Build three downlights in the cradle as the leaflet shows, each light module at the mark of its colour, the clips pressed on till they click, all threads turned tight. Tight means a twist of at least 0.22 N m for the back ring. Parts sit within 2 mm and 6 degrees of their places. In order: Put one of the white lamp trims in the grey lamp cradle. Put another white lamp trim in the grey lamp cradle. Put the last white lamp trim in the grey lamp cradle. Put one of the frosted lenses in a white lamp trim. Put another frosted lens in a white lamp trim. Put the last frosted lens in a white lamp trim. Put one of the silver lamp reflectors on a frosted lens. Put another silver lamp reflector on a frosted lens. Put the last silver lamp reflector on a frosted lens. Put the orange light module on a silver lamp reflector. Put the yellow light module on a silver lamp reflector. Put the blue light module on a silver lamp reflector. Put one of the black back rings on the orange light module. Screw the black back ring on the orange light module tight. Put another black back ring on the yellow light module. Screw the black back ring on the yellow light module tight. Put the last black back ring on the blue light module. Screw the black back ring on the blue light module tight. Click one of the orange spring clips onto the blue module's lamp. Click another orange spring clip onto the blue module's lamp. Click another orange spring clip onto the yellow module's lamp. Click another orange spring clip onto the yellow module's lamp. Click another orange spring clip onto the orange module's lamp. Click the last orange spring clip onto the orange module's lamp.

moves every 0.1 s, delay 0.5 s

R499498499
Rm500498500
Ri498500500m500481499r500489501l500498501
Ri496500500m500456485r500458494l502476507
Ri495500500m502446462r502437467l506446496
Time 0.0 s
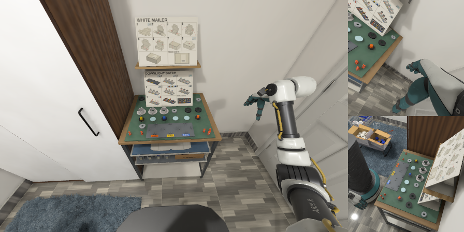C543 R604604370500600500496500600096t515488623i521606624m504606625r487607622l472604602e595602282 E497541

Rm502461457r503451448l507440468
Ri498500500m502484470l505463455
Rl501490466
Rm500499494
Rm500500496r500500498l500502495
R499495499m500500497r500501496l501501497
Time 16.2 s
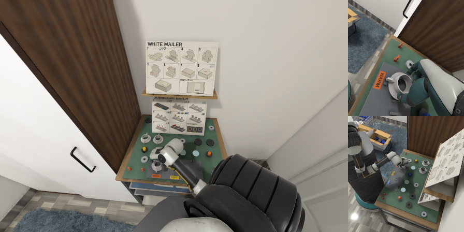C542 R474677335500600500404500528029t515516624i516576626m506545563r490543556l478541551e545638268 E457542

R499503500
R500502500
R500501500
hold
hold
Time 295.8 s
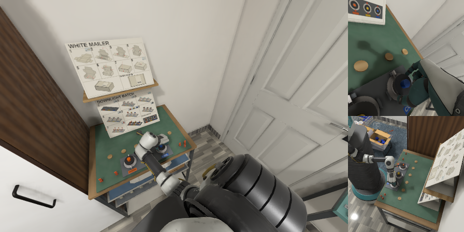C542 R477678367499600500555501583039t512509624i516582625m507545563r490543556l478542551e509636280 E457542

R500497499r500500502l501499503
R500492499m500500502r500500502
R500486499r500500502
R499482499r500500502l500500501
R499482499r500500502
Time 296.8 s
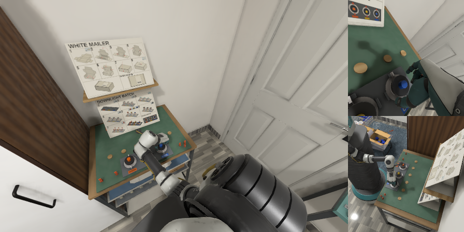C542 R477673367499600500555501583048t515504624i515590625m507544574r490541565l479539559e508636280 E457542

R501494499500499499500t500511500i500489500
R502490500500497499500t500513500i500488500
R508489501499491497500t500512500i500488500
R515491503498486495500t500510500i500488500
R521494504498482494500t500509500i500489500
R522496504499482494500t500508500i500494500
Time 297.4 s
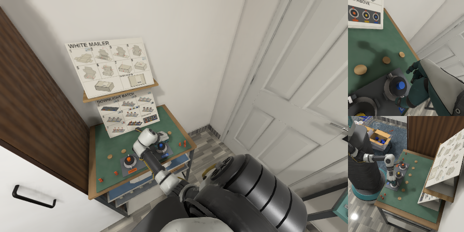C542 R477670367500600500555500584044t515506624i515587625m507544574r490541566l479539559e508636280 E457542

R522497504499481493500t501500500i500496500
R521497504499481493500t501509498i501487497m500500498r500500499l500501499
R522498504500481493500t500503499i500495499m499500500r500499500l500501500
R521499504500482493500t501514497i502488497m500500498r500500498l500500499
R522500504501482493500t499498501i499507501m500500501r500500501l500500501
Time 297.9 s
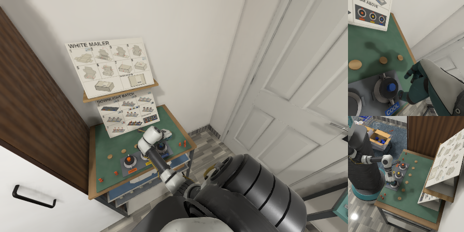C542 R485667369508600498535499594018t515523624i515569626m507544574r490541566l479539559e516637281 E457542

R522500504501481493500
R522501503502481493500
R522502503502481493500
R520505503502482494500t500499500
R518508502502483494500
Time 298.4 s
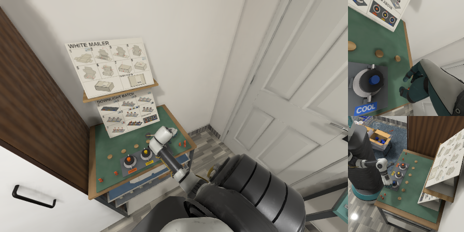C542 R496667372520598502503497600003t516533623i516558624m506543573r490540565l478539559e531638282 E457542

R512508501502487496500
R506508500502491497500
R501505500
hold
hold
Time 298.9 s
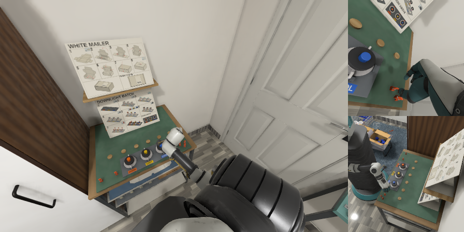C542 R507669374529595513471496596014t515527624i515567625m507544574r490540566l478539560e549636282 E457542

hold
R500505499500498500500
R501513498500496500500
R501520498500494500500
R500522498500494500500
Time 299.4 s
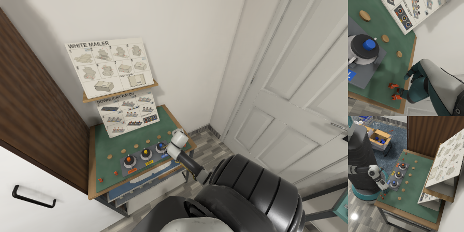C542 R509672374530594517463495593014t515526624i515567625m507544574r490540566l478539560e552635281 E457542

R499519498
R499514499
R499508499
R499504500
hold
hold
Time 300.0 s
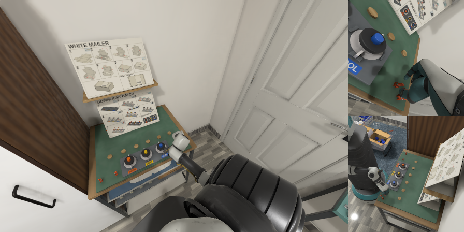C542 R509680374529594519456495590014t515526624i515567625m506544574r490540566l478539560e553635279 E457542

hold
Rt500504500i500497500
hold
Rt500504500i500497500
Rt500504500i500497500
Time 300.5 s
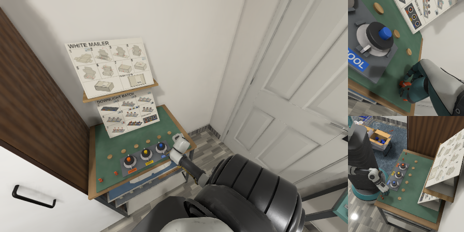C542 R509684374529594519456495590014t515526624i515567625m507544574r490540566l478539560e553635278 E457542

Ri500497500
Rt500504500i500497500
Rt500504500i500496500
hold
Rt500499500
Rt501509497i501491497m500500499r500500499l501500499
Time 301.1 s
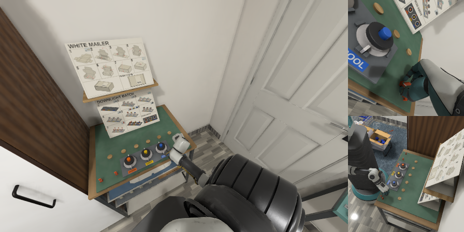C542 R509684374529594519456495590006t515532624i515563625m507543574r490540566l478539560e553635278 E457542

Rt502520493i503482493m500500497r500500497l501500497
Rt504528488i505475488
R499497500m500500497r500500497l500500497
R499492500i505475488m500500497r500500497
R495487503501499500500m500500497r500500497l501500498
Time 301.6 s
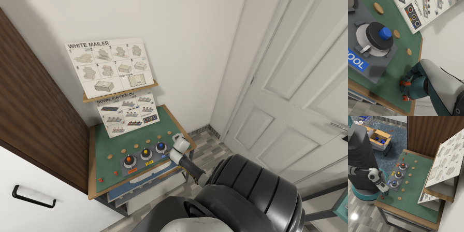C542 R509684374529594519456495590003t515534624i516560625m507543574r490540566l478539560e553635278 E457542

R488484508501498500500t503526489m500500497r500500497l501501498
R481487512
R478493514500498501500m500500497r500501497l500500498
R483500512
R491503506501499500500m500500497l500500498
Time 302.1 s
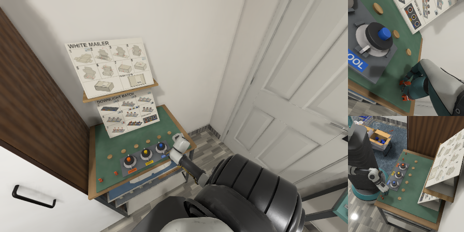C542 R509682374529594519456495590000t515537624i516559625m507544569r490540561l479539556e553635279 E457542

R497503501m500500497r499501498
hold
hold
Rm500501499r500502499l500501499
hold
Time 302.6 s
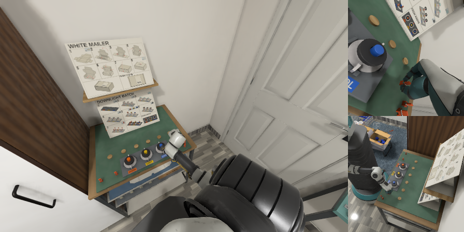C542 R502679380527594521453494588000t515537624i516559625m507544565r491541558l479540553e545636283 E457542

hold
R500500500
hold
R500502499
R499503499
R499504499
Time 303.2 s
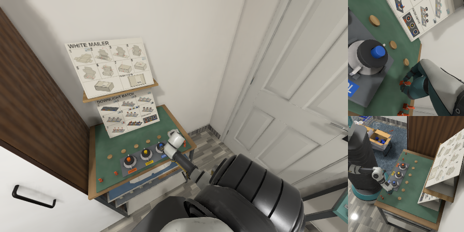C542 R501680380527594522453493588000t515537624i516559625m507545562r490543556l478541551e545636283 E457542

R499503500
R499503499
R499503499
R500502499
R500501499
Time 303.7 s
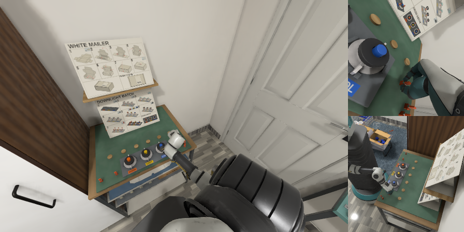C542 R501681380527594522453493588000t515537624i516559625m507545562r490543556l478541551e544637282 E457542

R500501499
hold
hold
hold
Rt502514495i502487495
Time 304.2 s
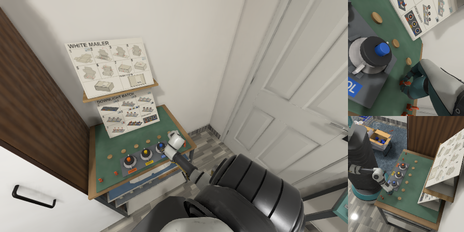C542 R501683380527594522453493588000t515537624i516559625m507545562r490543556l478541551e544637282 E457542

Rt501500500i500499500
Rt500498500i500502500
Rt500496500i500504500
Rt500489500i500510500m500500502r500499502l500499501
Rt500489500i499510500m500499507r500496503l500498505
Ri499505500m499500507r500499505
Rt500497500m499500506r500499504
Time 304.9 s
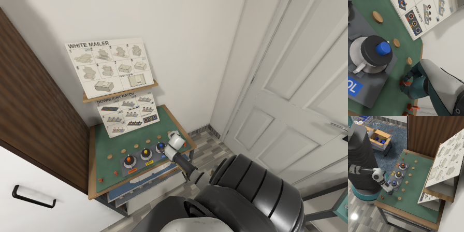C542 R501684380527594522453493588003t515535624i516561625m507545562r490543556l478541551e544637282 E457542

Rm500499505r500501505l501500502
Rl501500502
R499493500m500500502r500500503
R499485500m500500502l500500502
R499478500r500500502l500500502
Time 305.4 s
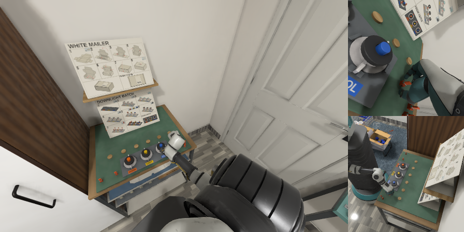C542 R501684380527594522453493588018t515524624i515570625m506544569r490541560l478539555e544637282 E457542

R499475499r500499501
R499480499r500499501
R499489499
hold
hold
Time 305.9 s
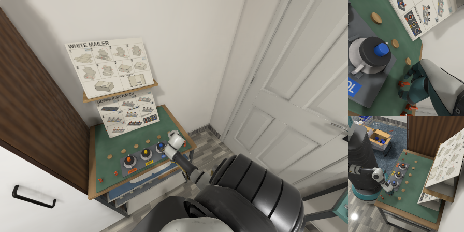C542 R501679380527594522453493588018t515523624i515570625m507543574r490541565l479539559e545636283 E457542

R500498499500495500500
R500498499500491500500t501507499i501493499m500501499r500500499
R501498499500485500500t500503500i500497500m500501500r499500500
R500497499500482500500t501509498i501491498m500500499r500500499l500500499
R501497498500480500500t500498500i500502500m500500501r500500501l500500501
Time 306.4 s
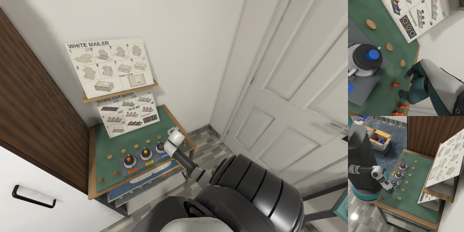C542 R501674380527594522453493588018t515523624i515570625m507543574r490540566l479539559e546636284 E457542

R500497498500480500500t501508498i501492498m500500499r500501499l500500499
R501498499499480500500t499496501i499504501m499500501r500500501l500500501
R500497499499479500500
R500497499500479500500m500500501
R500497499500479500500t500498501
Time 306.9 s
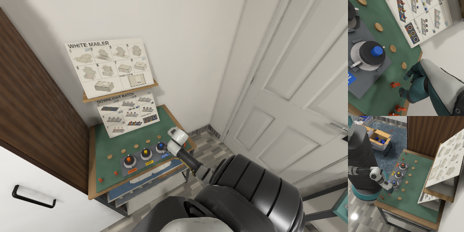C542 R501674380523594527436494576008t515530623i516563624m507543573r490540565l478539559e555633286 E457542

R501498499500479500500
R501498499500480500500
R501498499500480500500
R500497499499480500500
R500497499499479500500
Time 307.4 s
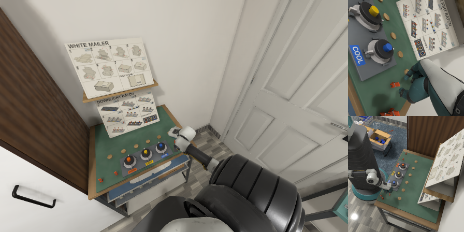C542 R501673380512594533413494549013t515527624i515567625m506544574r490540566l478539560e567625291 E457542

R500497500500479500500
R501497500500479500500
R500497500500479500500
R500497499499479500500
R500498499499479500500
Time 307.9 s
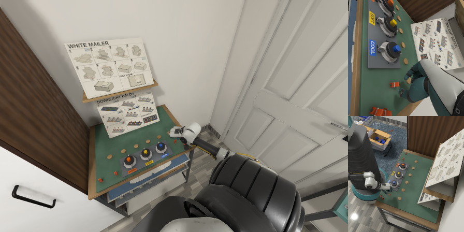C542 R501673380500594535401495516014t515526625i515567625m506544574r490540566l478539560e574616300 E457542

R501498499500479500500
R500498500500480500500
R500497500500483500500
R499497499500487500500
hold
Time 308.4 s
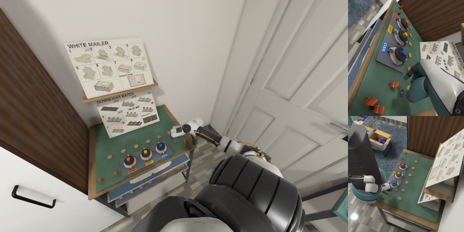C542 R502672380487594532403495477014t515526625i515567625m506544574r490540566l478539560e574610308 E457542

hold
hold
R500506500
R500513500500501499500
R499520500500502499500
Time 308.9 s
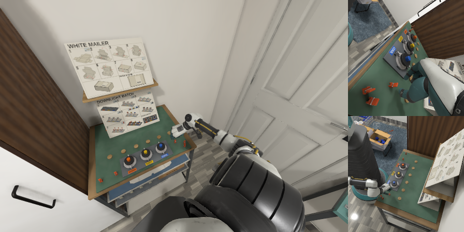C542 R502672379479594528412495453014t515526625i515567625m506544574r490540566l478539560e569610312 E457542

R499521500500502500500
R499519500
R500514500
R499508499
R500503499
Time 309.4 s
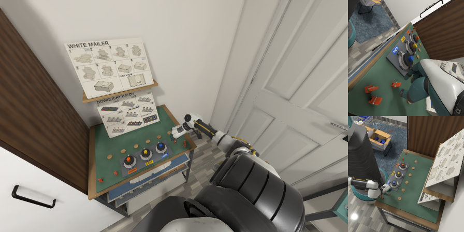C542 R502677380480594528412495454014t515526625i515567625m506544574r490540566l478539560e567613311 E457542

hold
hold
hold
Rt500506500i500497501
hold
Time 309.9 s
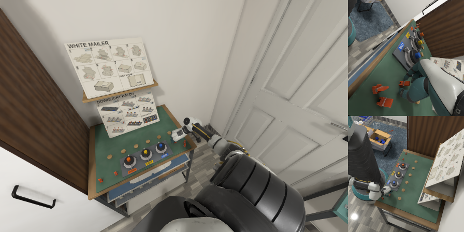C542 R502684380480594528411495455014t515526625i515567625m506544574r490540566l478539560e563617310 E457542

Rt500506500i500495500
Rt500505500i501493500
Rt500505500i501493500
Rt500505500i501494500
Rt500505498i501493498
Rt502516494i503484493m500500497r500500498l501500498
Rt503525489i505475488r500500497
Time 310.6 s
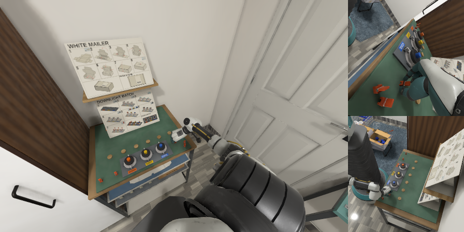C542 R502684380480594528411495455006t515533625i515563626m506543574r490540566l478539560e563617310 E457542

Rt504528487i505473487m500500497r500500497l501500497
R499493499m500500497r500500497
R498484499t503527488m500500497r500500497l501500497
R491475498m500500497r500500497
R479468496500499500500m500500497r500500497l500500498
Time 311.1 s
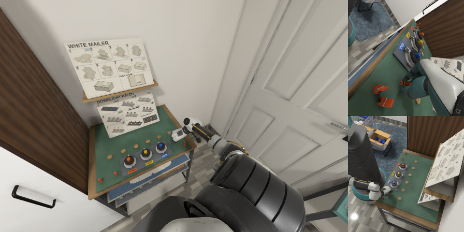C542 R502684380480594528411495455000t515535624i516558625m506544573r490540565l479539559e563617310 E457542

R464471493m500500497r500500497l500500498
R450480491499498501500
R443493490m500500497r500501498l500501498
R444502491
R457508492500499501500
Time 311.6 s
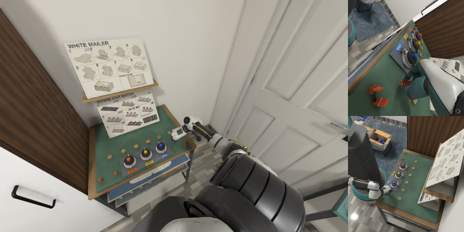C542 R500677380480594528411495455000t515536624i516558625m507544568r490540561l479539555e565615311 E457542

R477508495m500501498r499501499l500501499
R494506498
R500502499
Rr500502499l500501499
hold
